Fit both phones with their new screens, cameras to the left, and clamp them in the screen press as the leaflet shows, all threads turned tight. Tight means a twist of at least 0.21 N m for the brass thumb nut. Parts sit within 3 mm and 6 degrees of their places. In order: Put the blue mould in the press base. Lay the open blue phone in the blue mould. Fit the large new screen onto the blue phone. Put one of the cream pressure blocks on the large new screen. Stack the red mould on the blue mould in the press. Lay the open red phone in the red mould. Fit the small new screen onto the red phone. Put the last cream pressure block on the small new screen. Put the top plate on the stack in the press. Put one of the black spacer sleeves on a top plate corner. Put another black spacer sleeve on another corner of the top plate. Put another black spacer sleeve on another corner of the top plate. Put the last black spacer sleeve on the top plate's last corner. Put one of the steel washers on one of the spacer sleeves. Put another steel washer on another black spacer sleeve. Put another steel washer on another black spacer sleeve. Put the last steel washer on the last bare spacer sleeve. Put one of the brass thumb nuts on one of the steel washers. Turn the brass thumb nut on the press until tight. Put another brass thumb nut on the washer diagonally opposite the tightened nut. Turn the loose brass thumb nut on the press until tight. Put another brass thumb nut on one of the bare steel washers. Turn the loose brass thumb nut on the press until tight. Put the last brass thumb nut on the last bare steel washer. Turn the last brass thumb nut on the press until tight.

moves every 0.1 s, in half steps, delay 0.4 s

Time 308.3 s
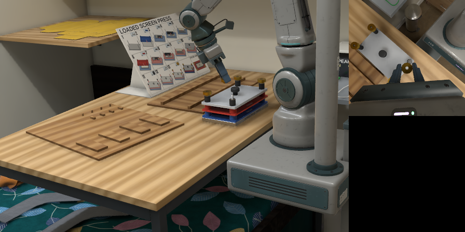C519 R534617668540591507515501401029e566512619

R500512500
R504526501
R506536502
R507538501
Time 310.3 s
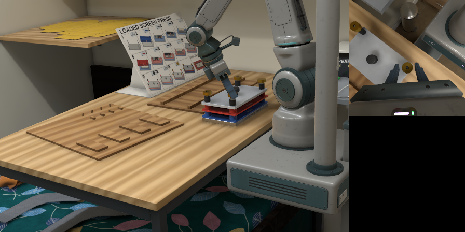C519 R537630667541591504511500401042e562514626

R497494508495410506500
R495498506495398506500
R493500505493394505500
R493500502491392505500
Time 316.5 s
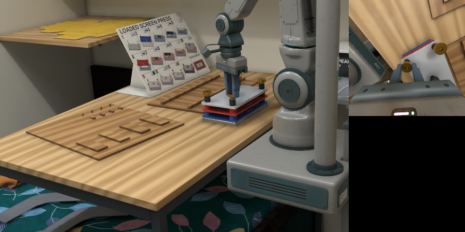C519 R537630667500600500462500593027e575511615

R500500503501610498500
R500500503500610500500
R500500503501612498500
R500500503501612498500
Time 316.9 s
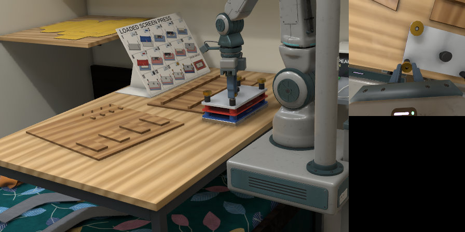C519 R537630666500600500541500591027e574511615

R502500504501612498500
R502500504501612498500
R502500504501612498500
R502500504501612498500
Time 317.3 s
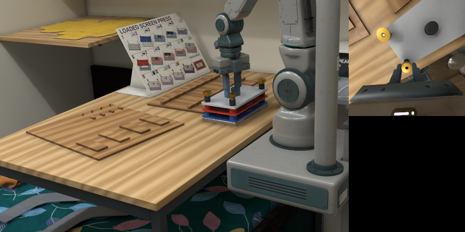C519 R537630666500600499594500534027e574511615

R502500504501612498500
R503500502501612498500
R505500504501612498500
R505500504500612500500
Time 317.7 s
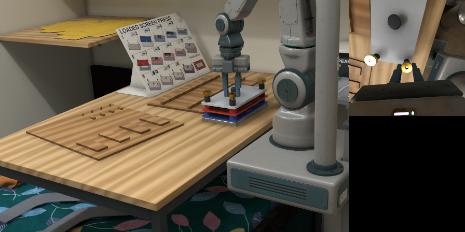C519 R536630666500600499590500456027e574511615

R505500504500612500500
R505500504500612497500
R505500504500612497500
R505500504500604500500
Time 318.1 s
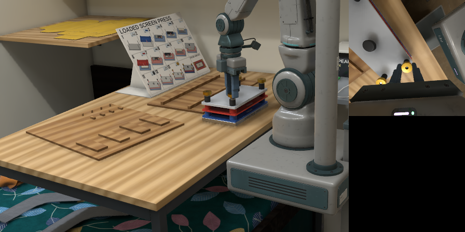C519 R536630667499600499531500405027e574511615

R505500504500566500500
R505500504501526498500
hold
hold
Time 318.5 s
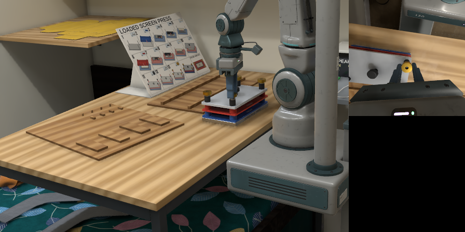C519 R536630667499600500453499412027e574511615

R505500504500500500514
hold
hold
R500500500501498498500
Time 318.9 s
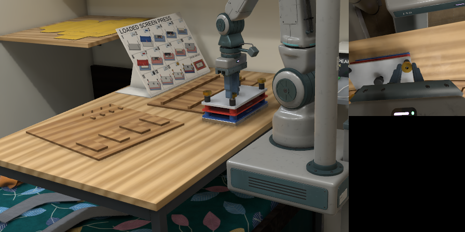C519 R536630667499600500436499423027e574511615

R498500499501492498500
R497500498500456500500
R497500495500416500500
R498500496500394500500
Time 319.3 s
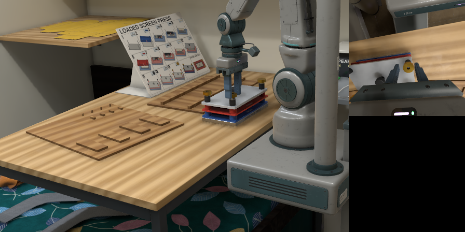C519 R537630667499600500436499423041e574511615

R498500499500392500500
R500500500500392500500
R500500500500392500500
R500500500498390499500
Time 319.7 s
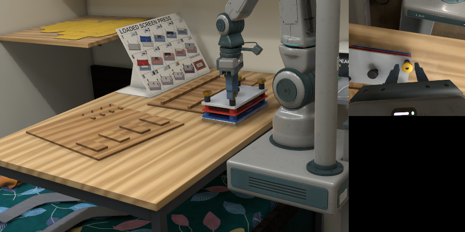C519 R536630666499600500471500404041e574511615

R500500500498390499500
R500500500500392500500
R502500501500392500500
R502500501500392500500
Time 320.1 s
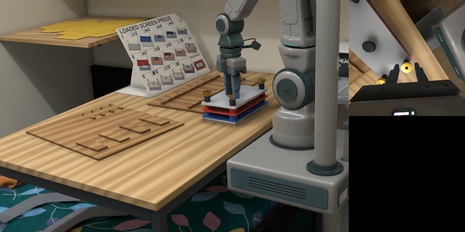C519 R536630666500600500547500412041e574511615

R500500500500390500500
R500500500500390500500
R500500500500392500500
R499500502498392499500
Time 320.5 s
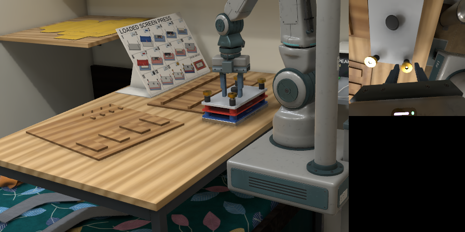C519 R536630666500600500596499471041e574511615

R500500500498390499500
R500500500500390500500
R500500500500392500500
R500498500500392500500
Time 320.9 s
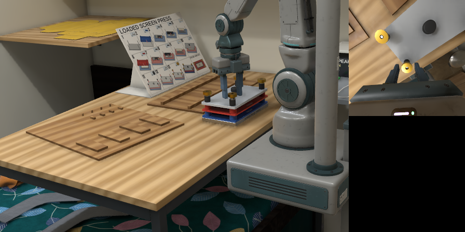C519 R536631667500600500588500547041e574511615

R500500500500392500500
R500500500500390500500
R500500500500390500500
R500500500500392500500
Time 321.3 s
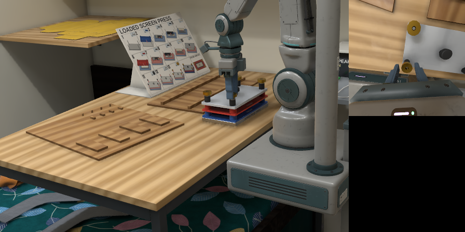C519 R536630667501600500520499598041e574511615

R500500500500392500500
R500500500500390500500
R500500500500390500500
R500500500500392500500
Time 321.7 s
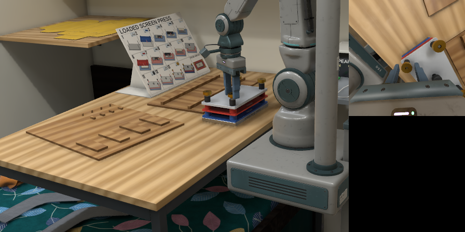C519 R536630667500600501453499588041e574511615

R500500500500400500460
R500500500500434500500
hold
hold
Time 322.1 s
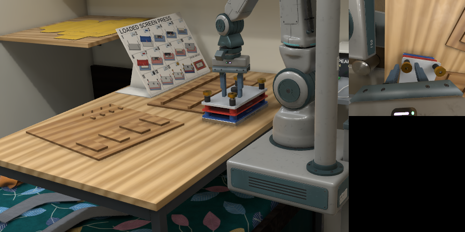C519 R536631666500600501404500529041e575511615

R500500500500508500500
R500500500500544500500
R500500500500584500500
R500500500500604500500
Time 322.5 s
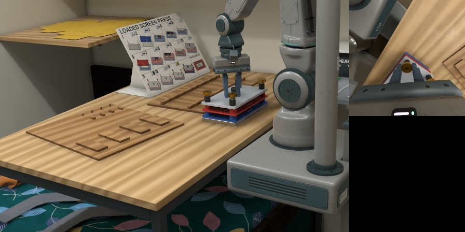C519 R536630666500600501400500490027e575511615

R500500500500608500500
R500500500500608500500
R500500500500610500500
R500500500500610500500
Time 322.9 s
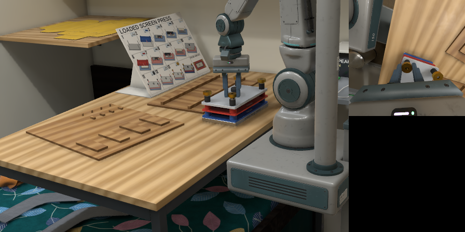C519 R536631666500600501408500539027e575511615

R500500500500610500500
R500500500500608500500
R500500500500608500500
R500500500500610500500
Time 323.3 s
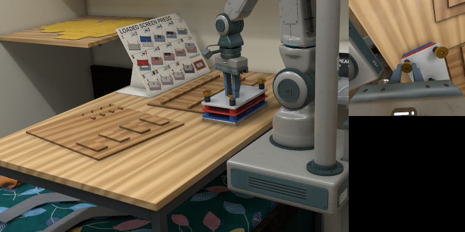C519 R536631666500600500453500589027e574511615

R500500500500610500500
R500500500500608500500
R500500500500608500500
R501500498500610500500
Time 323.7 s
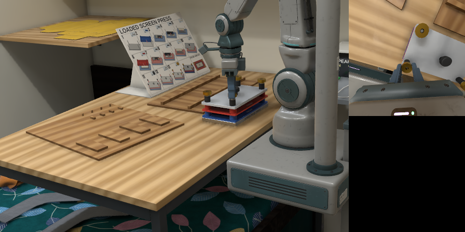C519 R536631667500600500539500592027e574511615

R501500498500610500500
R500500500500608500500
R500500500500608500500
R500500500500610500500
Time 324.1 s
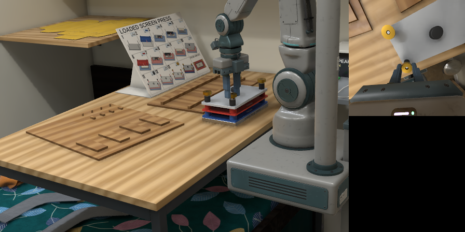C519 R536631667500600500588500547027e574511615

R498500499500610500500
R498500499500610500500
R498500499500608500500
R498500499500608500500
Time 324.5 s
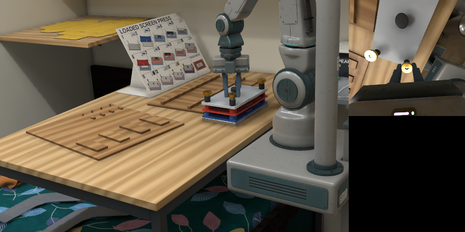C519 R536631667500600500596500471027e574511615

R498500499500610500500
R498500499500610500500
R498500499500608500500
R498500499500608500500
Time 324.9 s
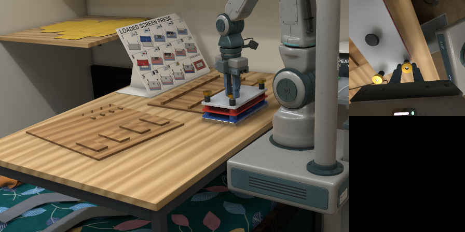C519 R537631667500600500547500412027e574511615

R500500500500602500500
R500500500500566500500
R500500500500526500500
hold
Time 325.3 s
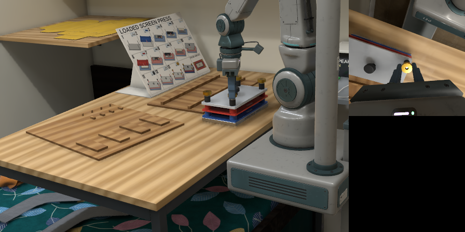C519 R537631667499600500471500404027e574511615

hold
R500500500500500500514
hold
hold
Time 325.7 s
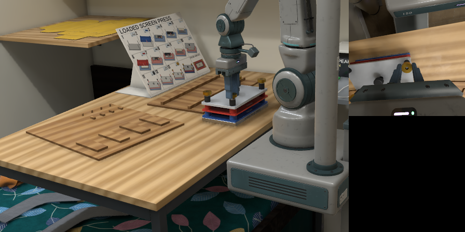C519 R537631666499600500436500423027e574511615

hold
R499500502500492500500
R499500502500456500500
R500500500500416500500
R501500498500396500500
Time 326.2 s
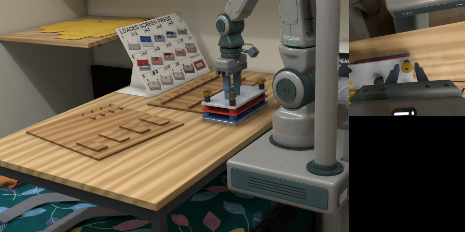C519 R537631666499600500436500423041e574511615

R500498500500392500500
R500498500498392499500
R500500500498392499500
R500502500500390500500
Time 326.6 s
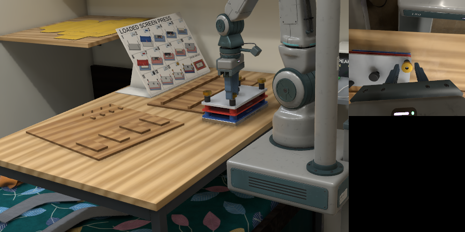C519 R536631667499600500462500407041e574511615

R500500500500390500500
R500500500500392500500
R500500500500392500500
R500500500498390499500
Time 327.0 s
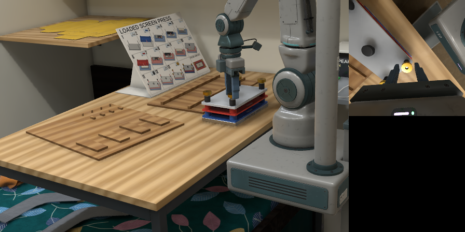C519 R536631667500600500538499407041e574511615

R500500500498390499500
R500500500500392500500
R500500500500392500500
R500500500500390500500
